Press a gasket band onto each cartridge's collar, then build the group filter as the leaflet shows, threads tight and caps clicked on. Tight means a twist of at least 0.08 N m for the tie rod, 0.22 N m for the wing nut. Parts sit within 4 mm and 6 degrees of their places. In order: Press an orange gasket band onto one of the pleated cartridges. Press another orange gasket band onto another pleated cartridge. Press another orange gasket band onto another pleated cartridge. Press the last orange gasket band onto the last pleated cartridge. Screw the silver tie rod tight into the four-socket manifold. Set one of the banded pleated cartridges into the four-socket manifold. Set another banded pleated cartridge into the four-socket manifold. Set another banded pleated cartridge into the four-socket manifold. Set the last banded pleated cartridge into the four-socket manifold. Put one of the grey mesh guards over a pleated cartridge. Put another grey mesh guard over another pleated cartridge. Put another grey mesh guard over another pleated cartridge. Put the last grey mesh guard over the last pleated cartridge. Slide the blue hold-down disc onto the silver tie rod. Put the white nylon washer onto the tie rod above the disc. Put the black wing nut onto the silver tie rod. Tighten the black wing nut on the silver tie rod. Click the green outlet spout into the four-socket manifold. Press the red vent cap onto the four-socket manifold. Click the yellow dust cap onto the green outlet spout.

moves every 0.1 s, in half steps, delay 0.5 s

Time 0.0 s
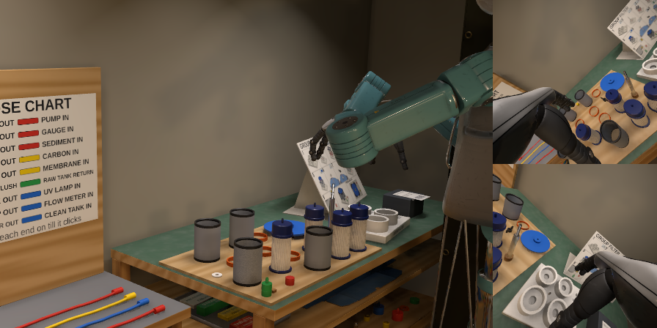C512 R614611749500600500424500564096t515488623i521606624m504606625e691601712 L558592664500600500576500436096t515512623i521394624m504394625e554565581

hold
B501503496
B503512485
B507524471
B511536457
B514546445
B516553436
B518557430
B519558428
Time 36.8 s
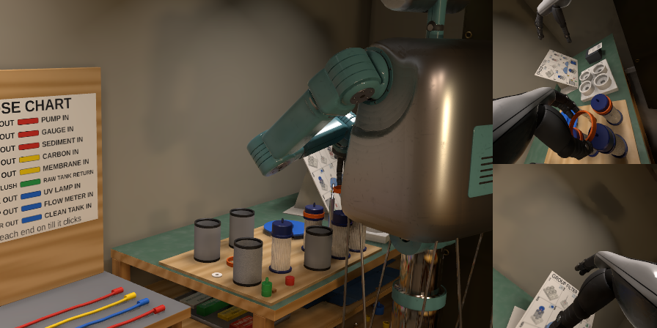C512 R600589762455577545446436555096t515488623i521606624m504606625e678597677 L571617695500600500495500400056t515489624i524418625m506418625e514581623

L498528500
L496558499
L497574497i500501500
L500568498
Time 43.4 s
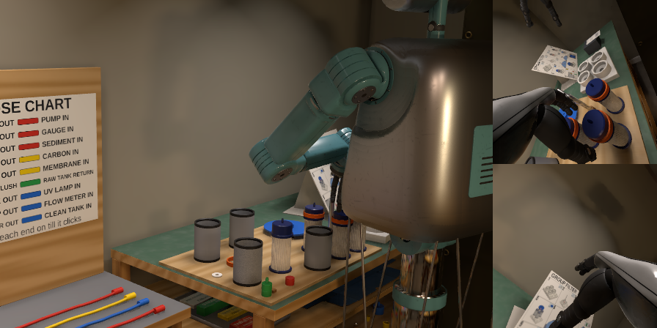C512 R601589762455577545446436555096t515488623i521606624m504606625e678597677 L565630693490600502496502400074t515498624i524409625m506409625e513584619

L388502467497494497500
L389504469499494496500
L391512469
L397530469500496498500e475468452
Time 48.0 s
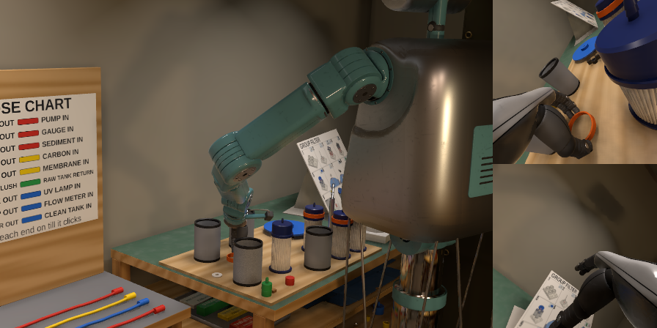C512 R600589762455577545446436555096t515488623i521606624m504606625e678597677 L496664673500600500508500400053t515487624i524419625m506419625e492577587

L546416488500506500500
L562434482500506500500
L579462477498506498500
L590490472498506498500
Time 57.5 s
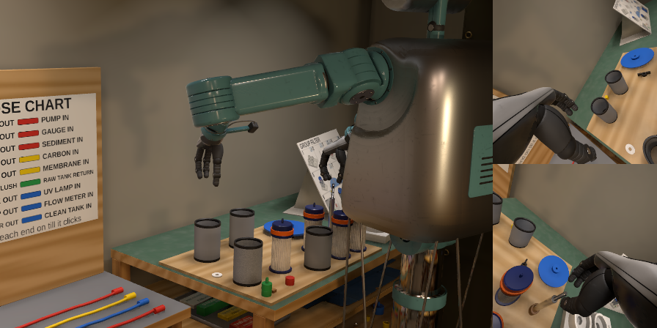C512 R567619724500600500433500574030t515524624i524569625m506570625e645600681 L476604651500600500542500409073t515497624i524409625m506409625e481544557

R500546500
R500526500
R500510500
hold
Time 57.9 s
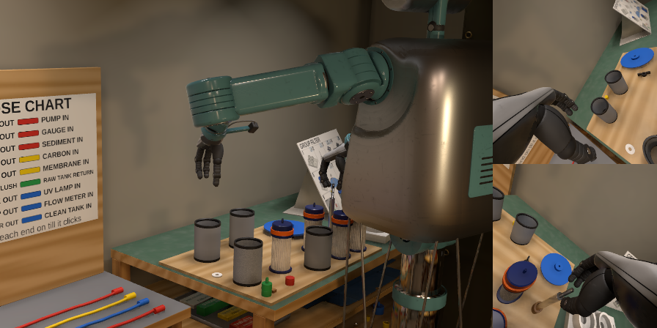C512 R567624723500600500433500574030t515524624i524569625m506570625e647601679 L476604651500600500542500409073t515497624i524409625m506409625e481544557

Rt500504500i500497500m500498500
Rt500509500i500491500m500492500
Rt500513500i500488500m500489500
Rt500506500i500496500m500494500
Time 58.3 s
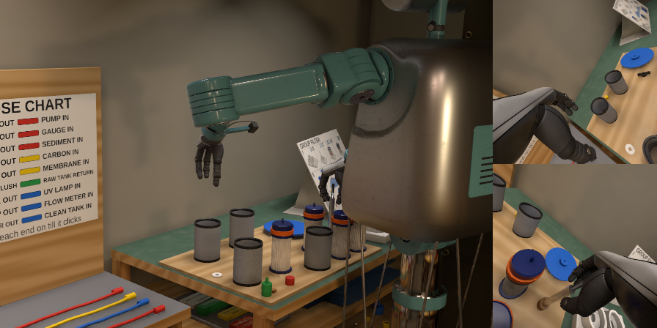C512 R567635723500600500433500574030t515524624i524569625m506570625e649602676 L476604651500600500542500409073t515497624i524409625m506409625e481544557

Rt500505498i500497499m500498499
Rt501507497i499496498m500498498
Rt500504498i499497499m500499499
Rt500502500
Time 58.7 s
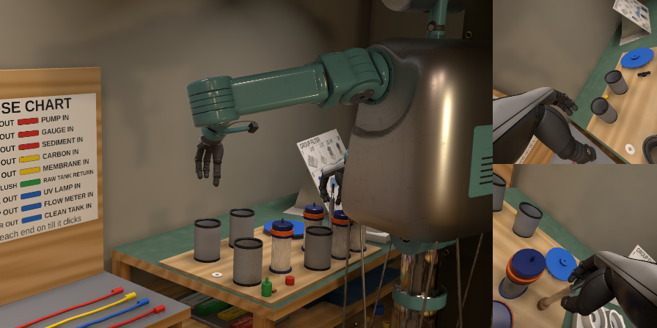C512 R567636723500600500433500574027t515526625i524568625m506569625e649602676 L476604651500600500542500409073t515497624i524409625m506409625e481544557

Rt500502500i500497499
Rt501504499m500499500
Rt501505499
Ri499497499m500498499
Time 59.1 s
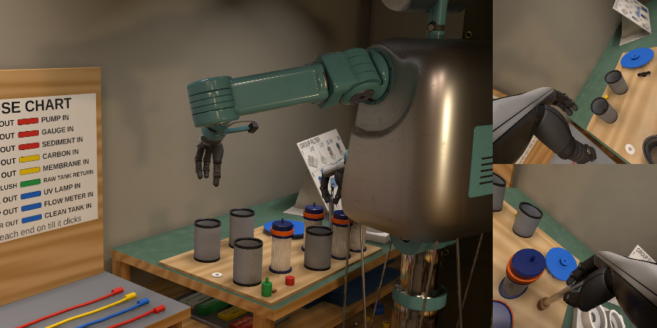C512 R567636723500600500433500574010t515535624i524560625m506560624e649602676 L476604651500600500542500409073t515497624i524409625m506409625e481544557

R500486500t501505498i499496499 L513504503500504500500t500502500i500498500m500498500
R500464500m500497499 L537514510500512500500
R503440505 L563524517500524500500
R511420512 L587532522500532500500
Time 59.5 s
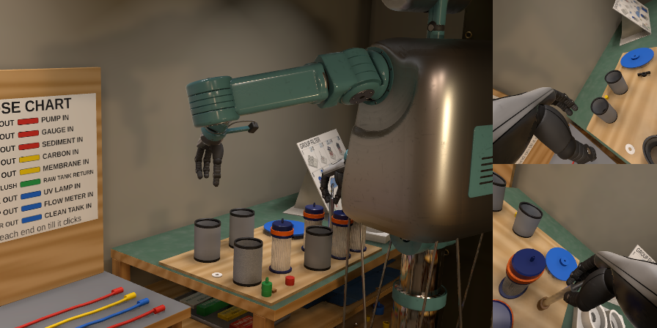C512 R567636723500600500433500574010t515535624i524560625m506560624e649602676 L476604651500600500542500409073t515497624i524409625m506409625e481544557

R527422529t501507499i499496499 L602538527500536500500
R544440550t501508498 L606540528500538500500
R560466567i499495499 L606540528500538500500
R568486577t501508498m500497499 L606538528500538498500e505542550
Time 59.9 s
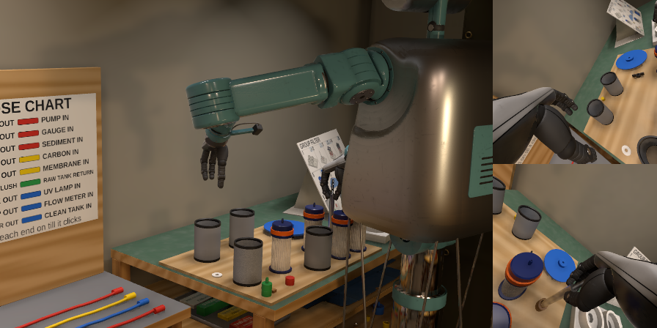C512 R567631723500600500433500574009t515535623i524559625m506560624e648602677 L481606653500600500536500407076t515499624i524408625m506407625e481545558

R573498580i499494498 L602542527500536498500e508542554
R573500580 L591546525500534500500e512542553
R573500580 L571552517500526500500
R571498581 L539552510
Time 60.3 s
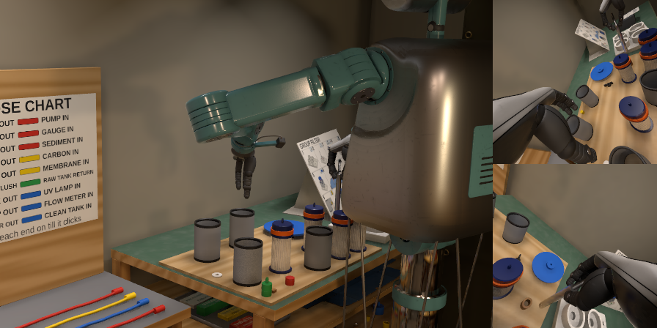C512 R574617731500600500433500574009t515536624i524559625m506559624e649599683 L502614658499600500511500401077t515499624i524408625m506407625e481553564

R565506574 L515542503
R557520563 L504522499
R540534544
R521542522
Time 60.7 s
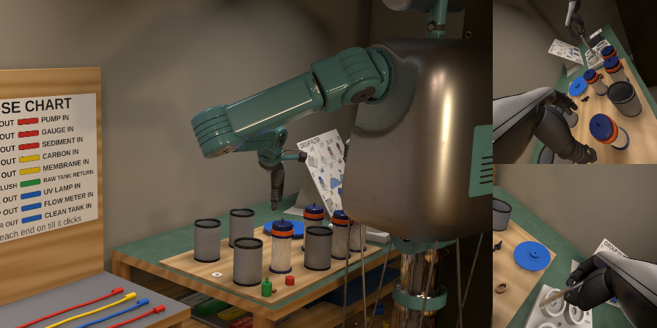C512 R589616748500600499433500574008t515536624i524559625m506559624e659595690 L522623663500600500485499401077t515499624i524408625m506407625e483562575

R508536507
R500520502
hold
hold
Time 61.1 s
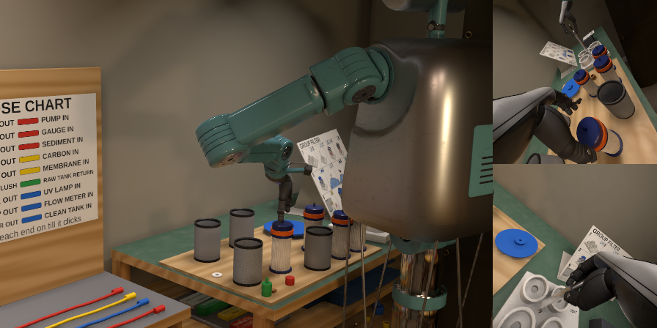C512 R602619762500600499433500574008t515536624i524559625m506559624e666590694 L525630664500600500483500402077t515499624i524408625m506407625e485567578

R500498498m500496498
hold
hold
hold
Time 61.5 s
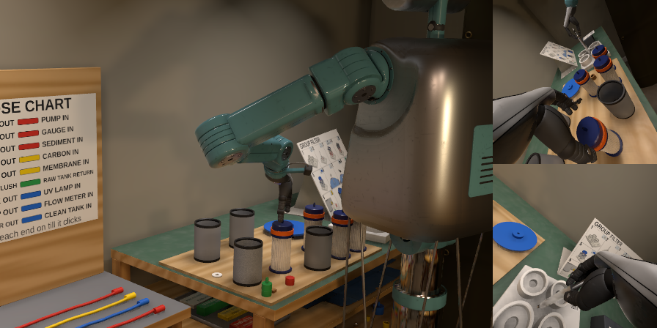C512 R604625764500600499433500574008t515536624i524559625m506559624e666591694 L525630664500600500483500402077t515499624i524408625m506407625e485567578

R502504498
R503506493502500502500
R503506495
R502506498
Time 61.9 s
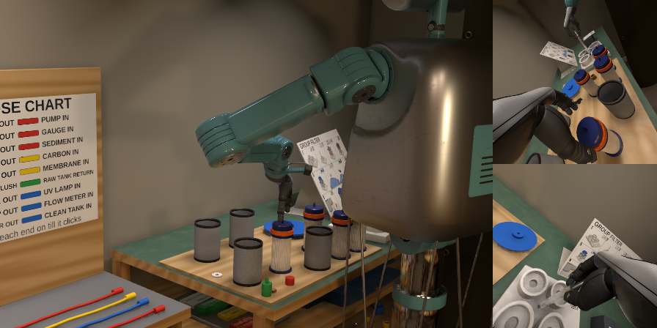C512 R604625764500600500433500574008t515536624i524559625m506559624e666591693 L525630664500600500483500402077t515499624i524408625m506407625e485567578

R500506500
R500508500
R500506500
R500506498
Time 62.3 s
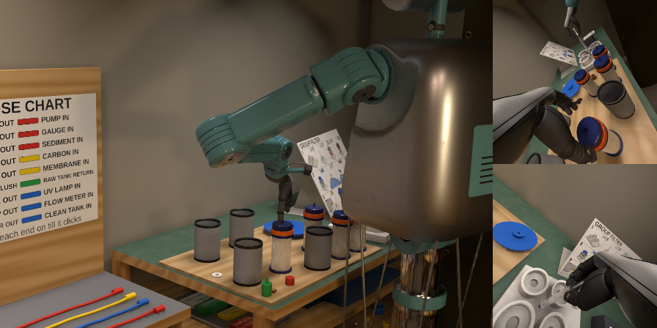C512 R604626763499600501433499574008t515535624i524559625m506559624e667591693 L525630664500600500483500402077t515499624i524408625m506407625e485567578

R500506498
hold
hold
hold
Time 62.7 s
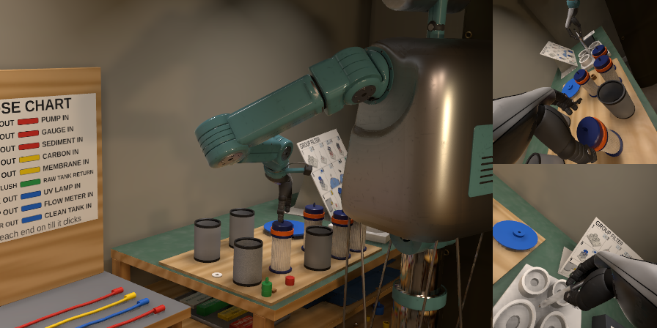C512 R604627763499600501433499574008t515535624i524559625m506559624e667592692 L525630664500600500483500401077t515499624i524408625m506407625e485567578

hold
R502496500
R502488500
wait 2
R500498500 L500500500
hold
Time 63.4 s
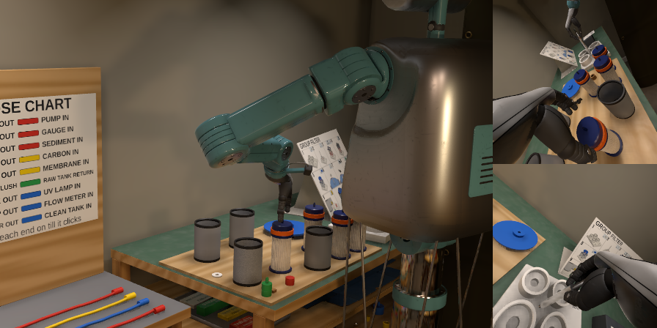C512 R604627763499600501433499574008t515535624i524558625m506559624e667592692 L525630664500600500483500402077t515499624i524408625m506407625e485567578

hold
R498500500
R498502500
R498504500498500502500
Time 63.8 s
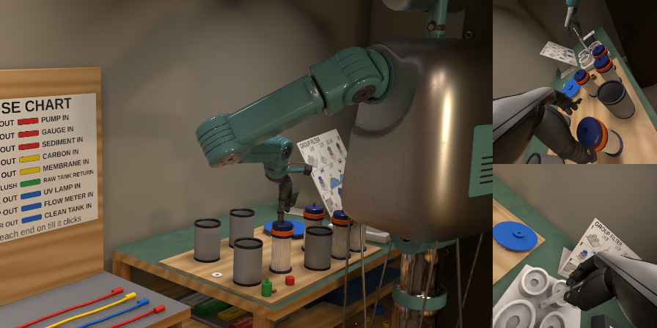C512 R604626763499600501433499574008t515535624i524558625m506559624e668592692 L525630664500600500483500402077t515499624i524408625m506407625e485567578

R500504500
R500504500500500500500
R500506500
R500508500
R500508500
hold
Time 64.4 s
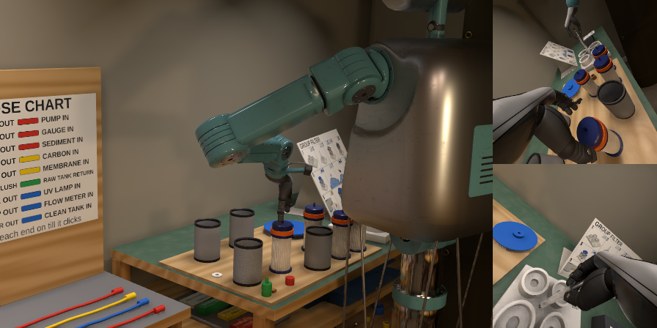C512 R604626763499600500433499574008t515535624i524558625m506559624e667592692 L525630664500600500483500401077t515499624i524408625m506407625e485567578

hold
hold
hold
hold
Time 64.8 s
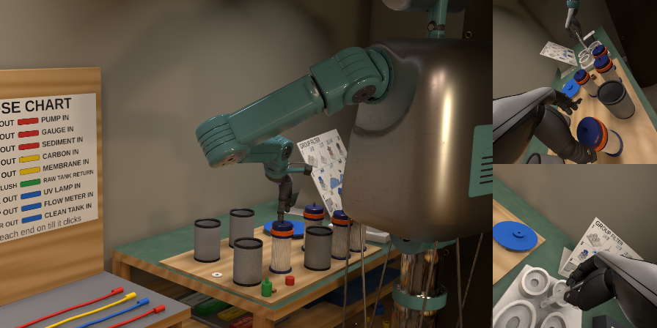C512 R604627763499600501433499574008t515535624i524558625m506559624e667592692 L525630664500600500483500402077t515499624i524408625m506407625e485567578

R502498498
R502490498
R500488500
hold
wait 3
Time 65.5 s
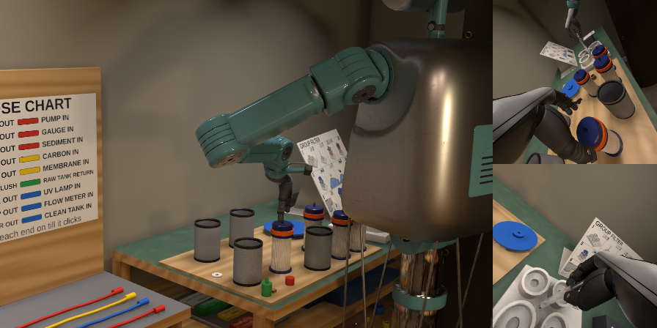C512 R604627763498600501433499574008t515535624i524558625m506559624e667592692 L525630664500600500483500402077t515499624i524408625m506407625e485567578

R500502500498500498500
R500502502496500499500
R500502500
R500504500
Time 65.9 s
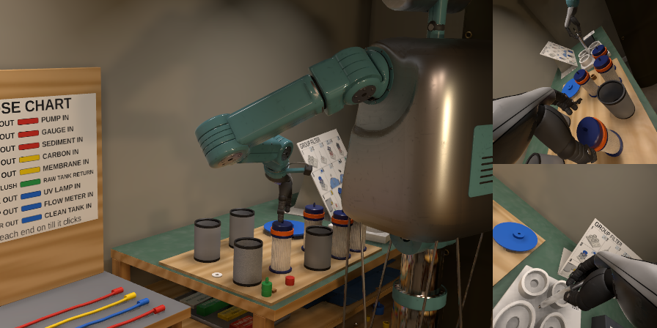C512 R604626763499600500433499574008t515535624i524558625m506559624e667591692 L525630664500600500483500402077t515499624i524408625m506407625e485567578

R500506500
R500506500
R500508500
R500508500
hold
